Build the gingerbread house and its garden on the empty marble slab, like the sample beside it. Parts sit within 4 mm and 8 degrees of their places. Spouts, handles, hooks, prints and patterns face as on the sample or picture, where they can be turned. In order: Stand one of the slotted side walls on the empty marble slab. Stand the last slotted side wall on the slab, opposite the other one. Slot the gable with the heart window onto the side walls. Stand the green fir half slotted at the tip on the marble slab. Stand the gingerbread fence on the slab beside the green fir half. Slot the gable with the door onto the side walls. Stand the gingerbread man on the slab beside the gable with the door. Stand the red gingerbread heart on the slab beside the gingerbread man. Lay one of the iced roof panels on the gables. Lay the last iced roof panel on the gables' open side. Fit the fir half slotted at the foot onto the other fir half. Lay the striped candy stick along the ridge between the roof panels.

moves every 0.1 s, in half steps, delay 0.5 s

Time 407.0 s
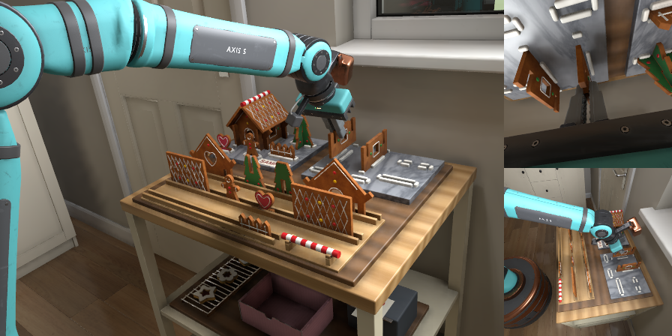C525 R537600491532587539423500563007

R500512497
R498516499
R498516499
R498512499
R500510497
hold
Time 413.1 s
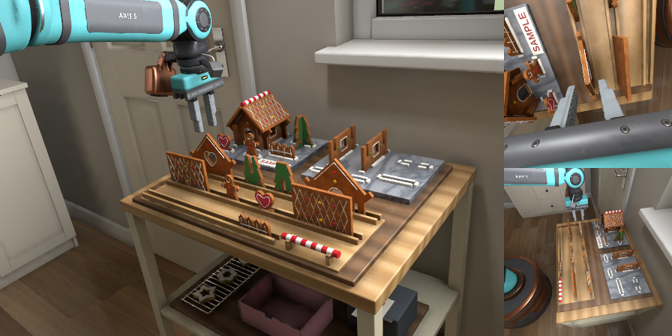C525 R462586490500600500437500423032

R500564497
R500556497
R500538497
R500522497
R500510497
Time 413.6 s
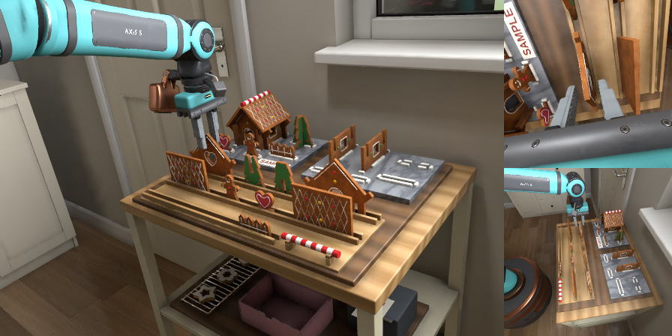C525 R462598490500600500437500423032

hold
hold
R500496497500500500475
hold
hold
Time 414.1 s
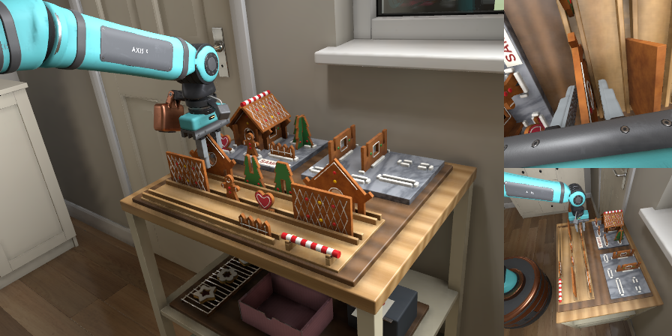C525 R462609489500600500437500423032

hold
hold
R500486497
R501474498
R513458500501500498500
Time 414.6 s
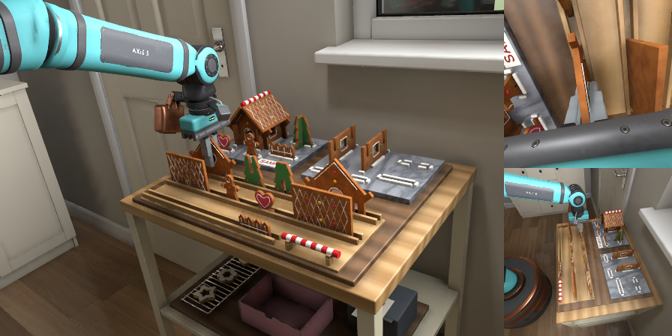C525 R462609489500600500437500423007

R528446499
R553432500504500498500
R573426500505500496500
R590428501505500496500
R602436502504500495500
R610452504504500495500
R616466503506500495500
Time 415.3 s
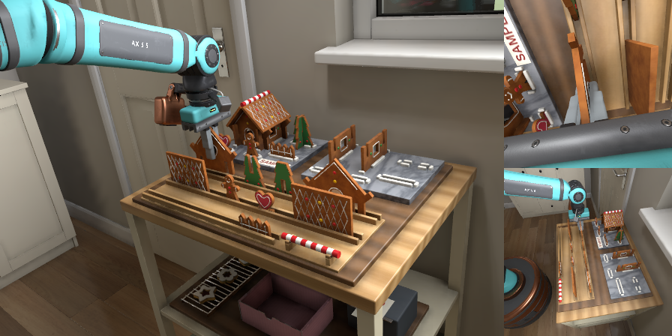C525 R465601490500600501437501423007

R619480503506500495500
R620488504508500493500
R622496505506500492500
R620498504506500492500
R622500502505500494500
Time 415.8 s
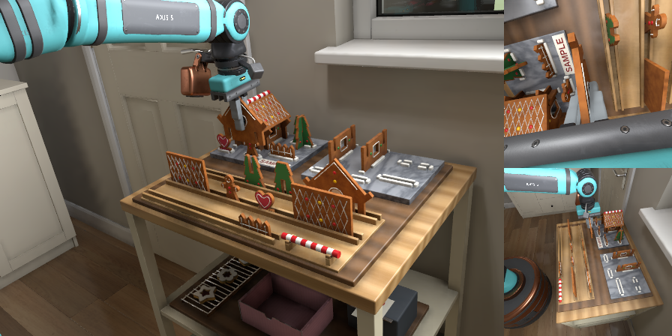C525 R488587491503600505437505423007

R620502504506500495500
R622506505506500495500
R620508504508500493500
R608512504
R592512502505500494500
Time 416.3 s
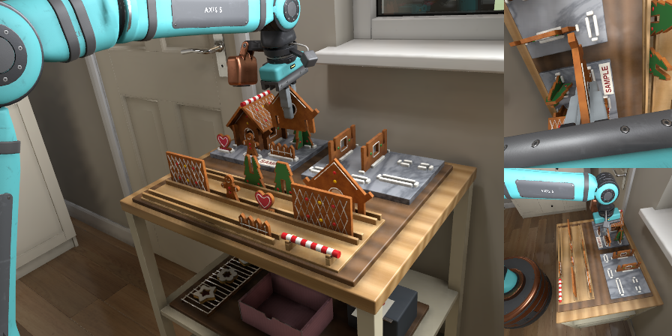C525 R513585492507599509437512423007

R567510501504500495500
R543504500
R520500500
hold
hold
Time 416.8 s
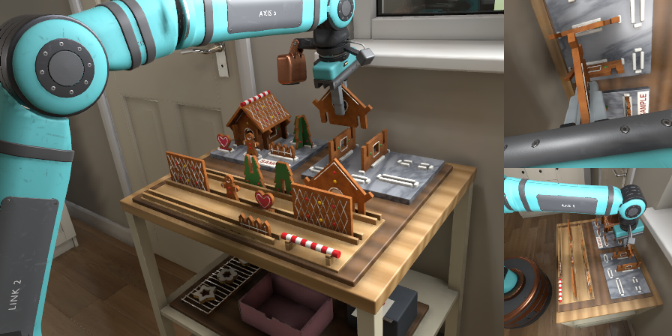C525 R543588493511598514438518424007

hold
R498504499501500498500
R500510500
R500514500
R502516501
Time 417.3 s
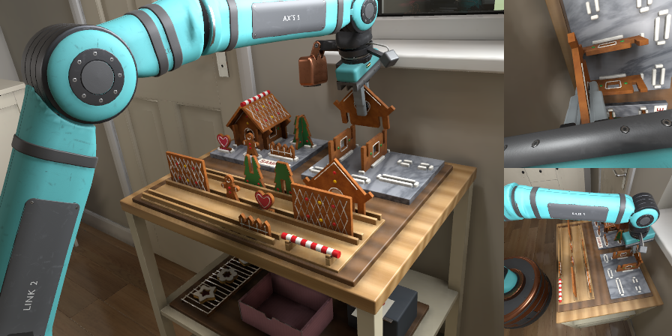C525 R551589493512598515438520424007

R502518501
R503524502
R503528502
R504532505
R502532504499500502500
R500528503498500503500
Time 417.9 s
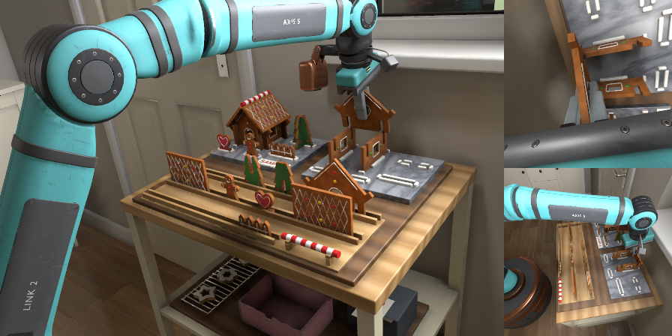C525 R551592494513598516438520424007

R500522500492500507500
R500518500487500510500
R500518500486500512500
R498520499487500510500
R500514497491500508500
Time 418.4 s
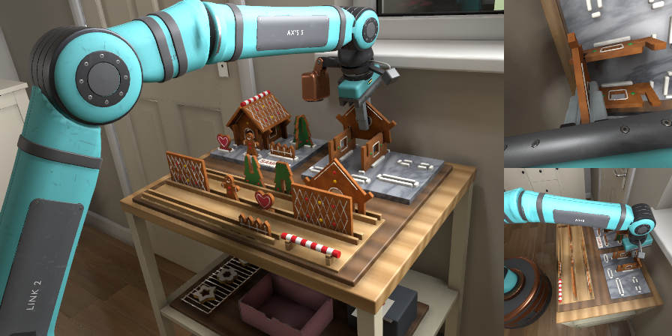C525 R552599495513598516438520424007

R500512497494500505500
hold
hold
hold
R498498499500500500540
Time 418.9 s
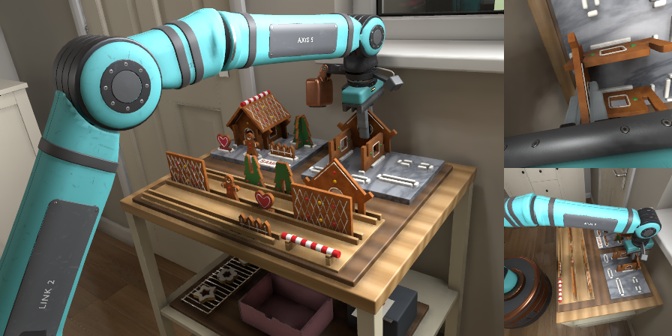C525 R553605495505600507437509423007

R498498499500500500540
R498498499500500500540
R498498499500500500540
R498498499500500500540
R498496499500500500535
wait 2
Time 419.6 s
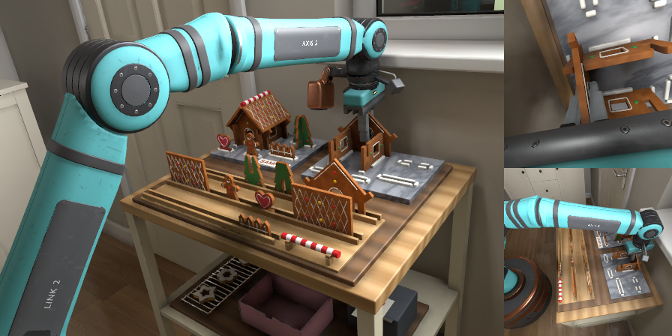C525 R553607495503600504437505423007

R495496494
R490496487
R485490481
R484482478501500498500
R488472483504500498500
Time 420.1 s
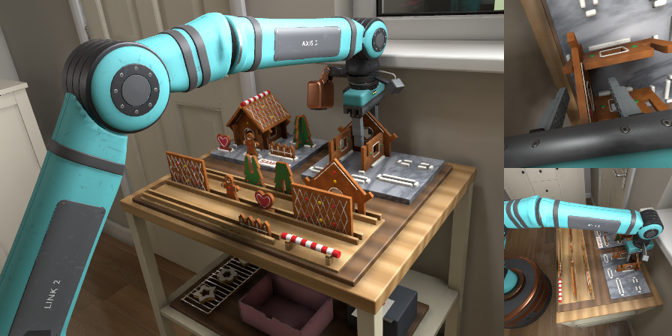C525 R553607495503600504437505423058

R494462491506500495500
R500444497506500495500
R500430497
R498420496
R496420495501500498500
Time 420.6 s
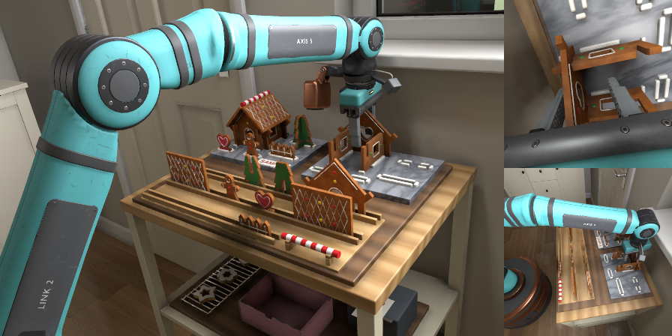C525 R550604492504600505437506423058

R490430493
R480452490500500500500
R459474484499500502474
R433488476
R409494468498500503500
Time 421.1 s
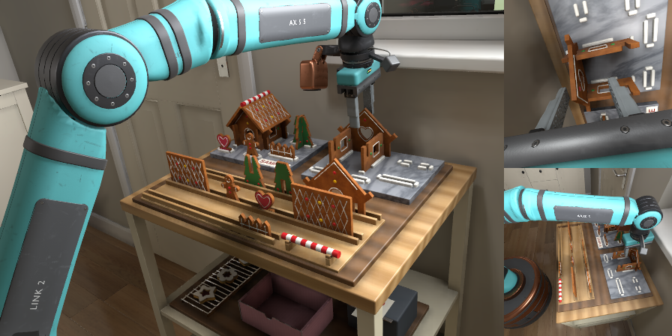C525 R550591492506600508437510423058

R392494463496500502500
R386498461495500504500
R385498460
R383502458496500505500
R386510458496500505500
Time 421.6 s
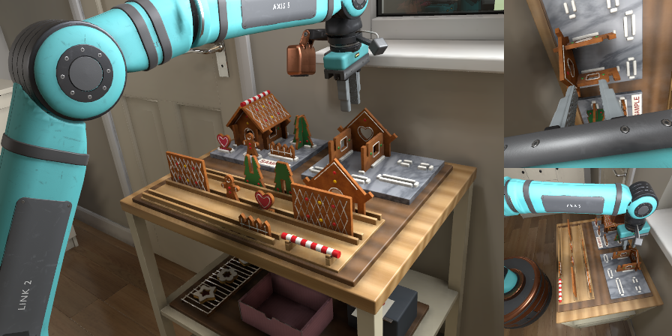C525 R538583488505600507437509423032

R386522461496500505500
R388532462496502505500
R397536464
R407536467498500503500
R428530472498500503500
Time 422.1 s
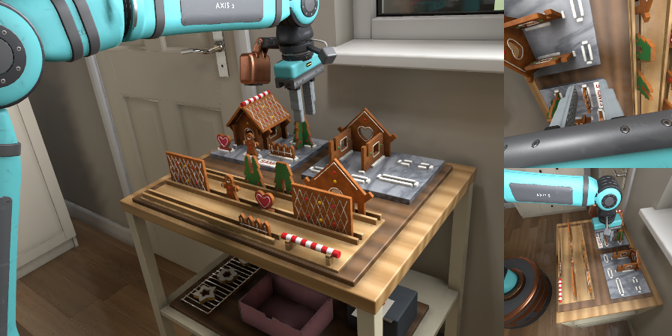C525 R514584480503600504437505423032

R449522481
R471512488
R486504495
hold
hold
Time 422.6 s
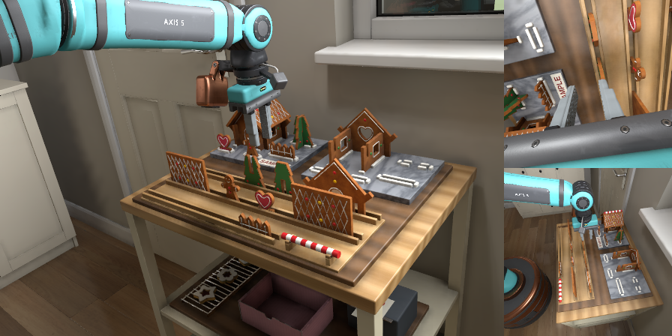C525 R491592472501600502436502423032

hold
R500508497
R501522498
R501542498
R501552498499500502500
R500546497
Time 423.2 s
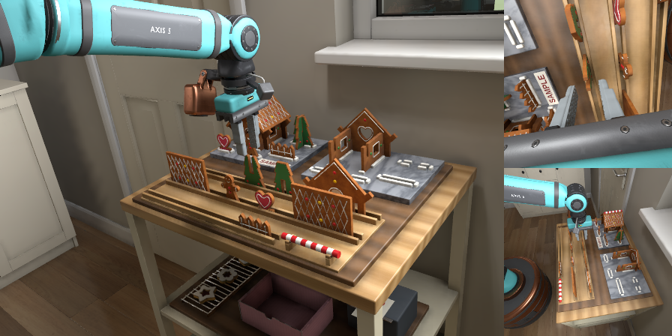C525 R485594470500600501436501423032

R501530498
R500514497
hold
hold
hold
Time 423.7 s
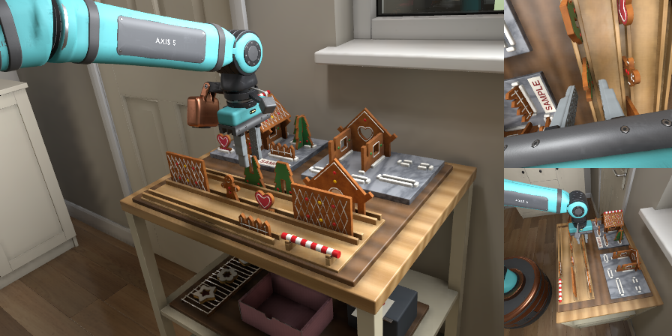C525 R486602470500600500436500423032

R498496499500500500475
hold
hold
hold
R501492498501500498497
R501482498
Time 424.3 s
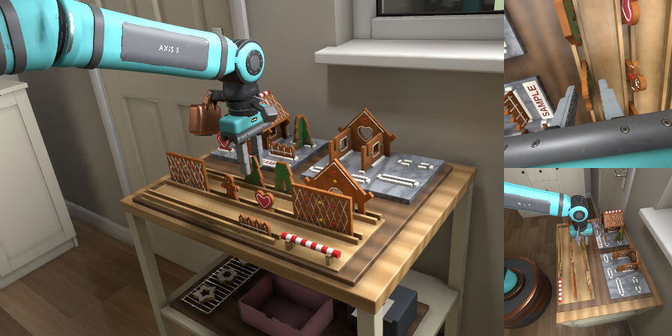C525 R486606470499600500436500423032

R507466498
R520452497
R541438499
R561426499
R577418498
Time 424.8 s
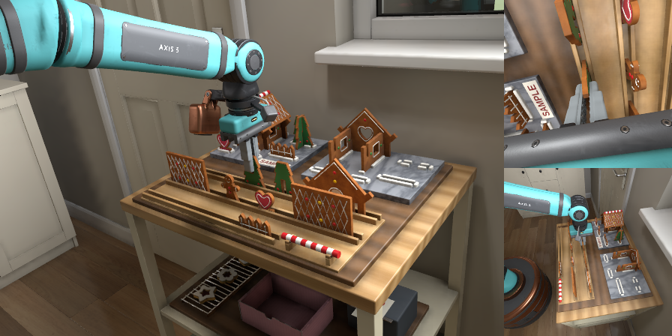C525 R486605470500600500436500423007

R584412499501500498500
R590414498
R591418499
R600430498501500498500
R607442499
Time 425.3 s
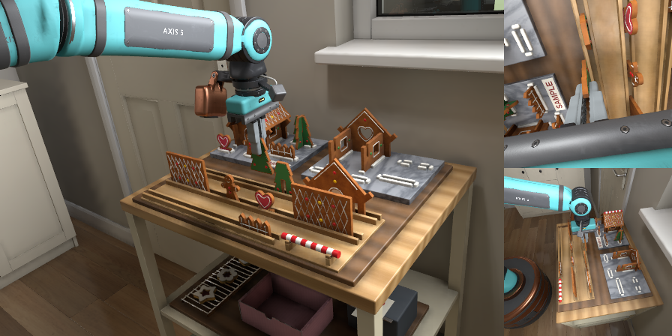C525 R492594470500600501436501423007

R614462499502500497500
R618482500
R618508500
R617530499501500498500
R608548500502500497500
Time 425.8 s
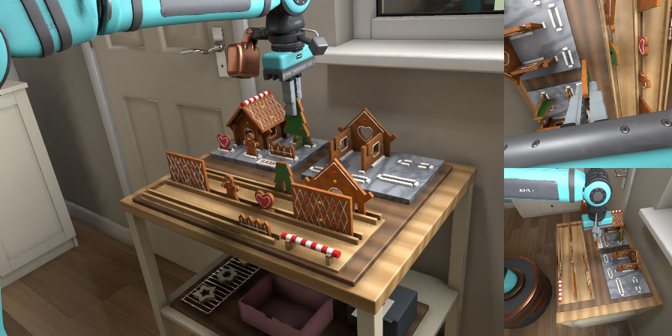C525 R513575470500600502436501423007

R601562499
R594572499
R591580499
R586578500501500498500
R576570500
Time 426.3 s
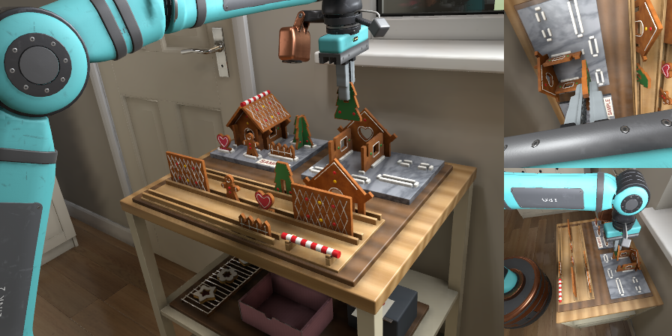C525 R541573470501600503436503423007

R561554499
R540538500
R523520500
R508506499501500498500
hold
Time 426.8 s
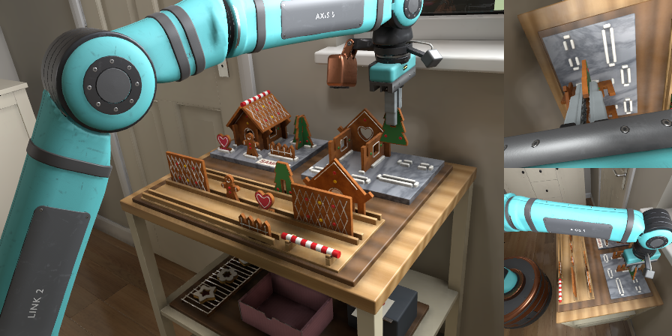C525 R565592470502600504436504423007

hold
hold
hold
hold
R497498500
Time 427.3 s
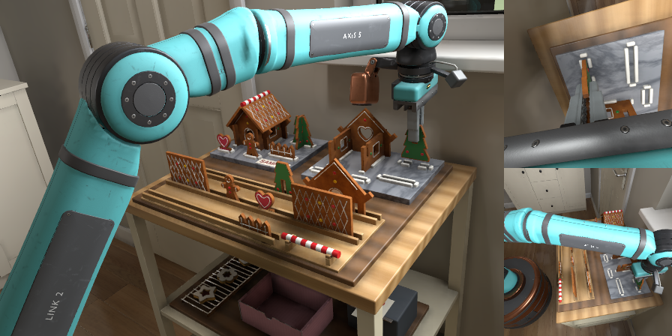C525 R573599470503600504436505423007

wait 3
R497504500
R496510499
R497514500498500499500
R500514500497500500500
R500512500
R500510500498500503500
